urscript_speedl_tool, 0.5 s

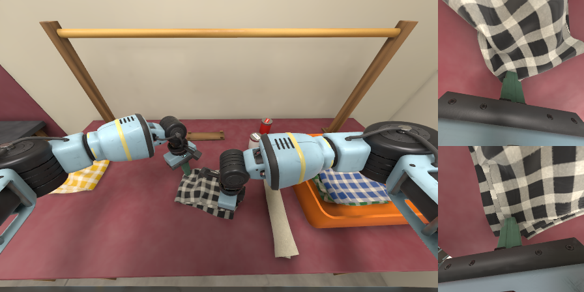R 28 497 218, -4 100 1, 23 0 97, 0. L -129 496 348, 9 99 -10, -72 0 -69, 0. Base. Head 0 45. Camera 1314, 0 70 71, 100 0 0

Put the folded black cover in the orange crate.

speedl(in_tool([-0.028, -0.004, 0.001, 0.01, -0.01, -0.06]), a=5) # right
rq_move(255) # right
speedl(in_tool([0.000, 0.000, 0.000, 0.00, 0.00, 0.00]), a=5) # left
rq_move(255) # left
set_base([0.000, 0.000, 0.000])
set_head([0.00, 0.00])
